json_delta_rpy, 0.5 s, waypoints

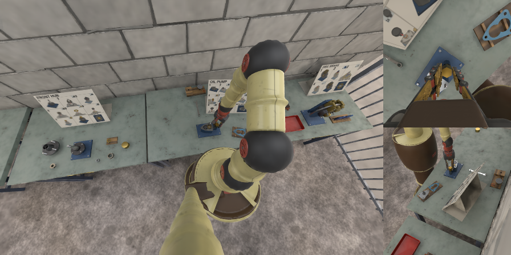R 410 -70 96, 0 0 -100, -77 -64 1, 28. Base. Camera 33 182 1027, 37 -5 -93, -12 -99 0

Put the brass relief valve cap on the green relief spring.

{"arm": {"position": {"x": 0.5, "y": 1.0, "z": -0.5}, "rotation": {"roll": 0.2, "pitch": -0.1, "yaw": -48.5}, "grip": 0.14}, "base": {"forward": 0.1, "left": 0.1, "turn_left": 0.0}}
